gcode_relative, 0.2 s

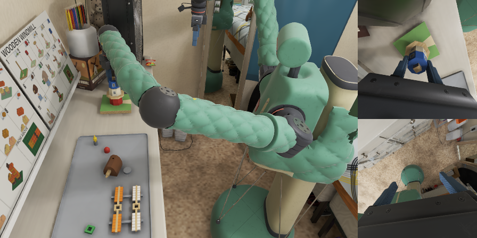R 493 -228 1238, 0 0 -100, 0 -100 0, 110. L 824 56 1110, 0 1 -100, -88 48 0, 45. Base. Camera 404 1045 1714, 9 -79 -61, -99 -15 5

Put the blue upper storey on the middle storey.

T2 G91 G1 X-0.2 Y0.2 Z-2.4 A0.0 B0.0 C0.0 S36.7
